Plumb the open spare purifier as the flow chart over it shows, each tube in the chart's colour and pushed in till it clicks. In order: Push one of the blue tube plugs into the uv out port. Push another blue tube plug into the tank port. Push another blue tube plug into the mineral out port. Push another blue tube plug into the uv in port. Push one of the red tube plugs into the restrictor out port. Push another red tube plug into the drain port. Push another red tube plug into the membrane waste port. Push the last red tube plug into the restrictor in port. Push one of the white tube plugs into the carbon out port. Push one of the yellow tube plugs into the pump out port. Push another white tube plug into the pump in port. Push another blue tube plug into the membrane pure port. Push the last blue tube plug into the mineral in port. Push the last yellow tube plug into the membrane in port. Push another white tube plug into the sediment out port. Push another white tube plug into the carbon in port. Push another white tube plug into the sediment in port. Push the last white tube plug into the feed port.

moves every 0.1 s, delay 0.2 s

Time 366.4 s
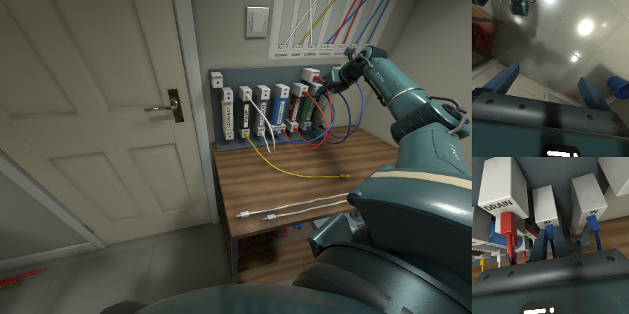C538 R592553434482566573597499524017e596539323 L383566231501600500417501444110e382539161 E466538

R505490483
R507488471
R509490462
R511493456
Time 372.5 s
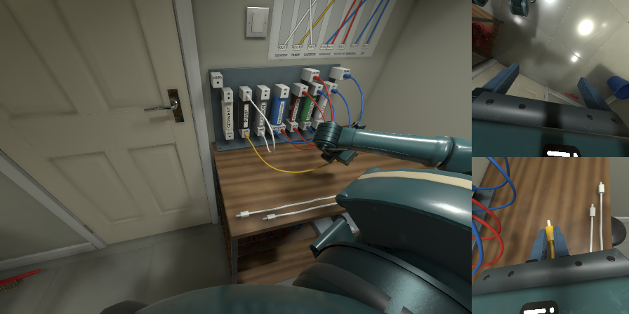C538 R593589366560567543558500419014e617543292 L383566231501600500417501444110e382539162 E466538

R475466507500481500500
R474466508500482500500
R474467510500482500500
R474467512500481500500
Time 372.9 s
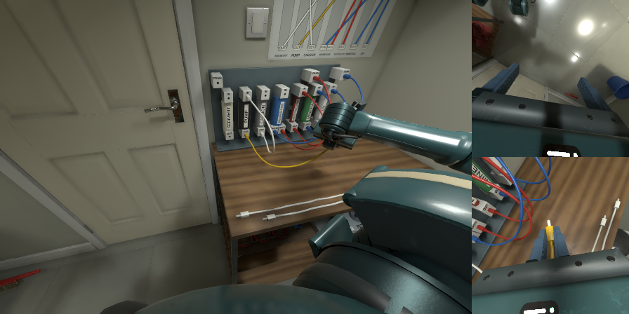C538 R584576368548567556576500435014e617543291 L383566231501600500417501444110e382539161 E466538

R474468516500481501500
R474470520500481501500
R475474525500481500500
R477479528500481500500
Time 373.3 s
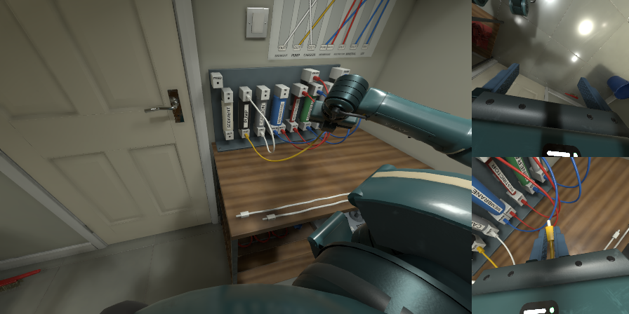C538 R571560374528568568592500462014e615543296 L383566231501600500417501444110e382539161 E466538

R480485533500482500500
R483490538500481500500
R487497542500481500500
R489501543501481500500
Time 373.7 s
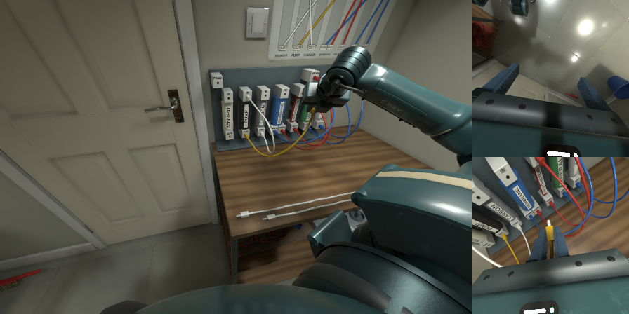C538 R563553385511568573599500485014e612542302 L383566231501600500417501444110e382539161 E466538

R490503542501482500500
R491503541500483500500
R491503539500488500500
R492503535500493500500
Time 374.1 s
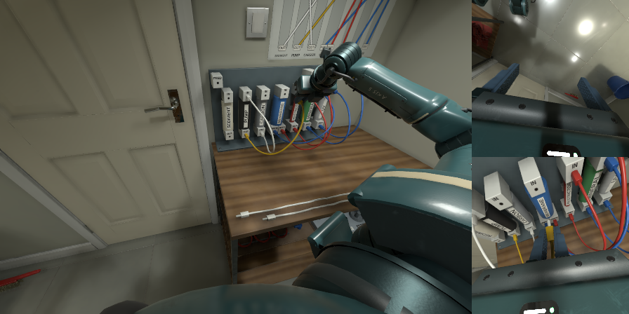C538 R557552405489568572599500516014e606541311 L383566231501600500417501444110e382539161 E466538

R494502527
R496501519
R498501510
hold
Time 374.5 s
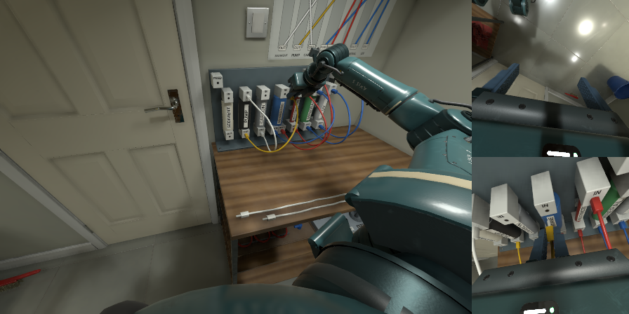C538 R554553419482568571597500525014e599540319 L383566231501600500417501444110e382539161 E466538

hold
hold
hold
hold
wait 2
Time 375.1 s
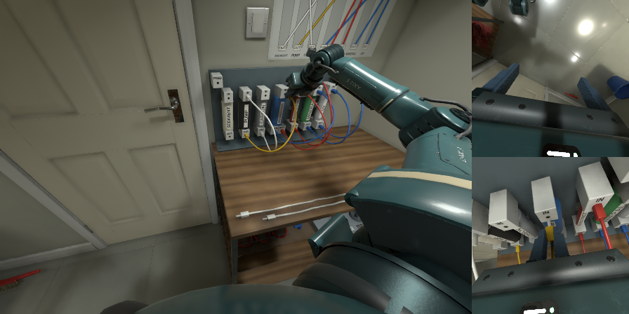C538 R553553420482568571597500525014e599540320 L383566231501600500417501444110e382539161 E466538

hold
R500500503501500501500
R499500507502500501500
R498501510
R497501510e494496505
R499500507
hold
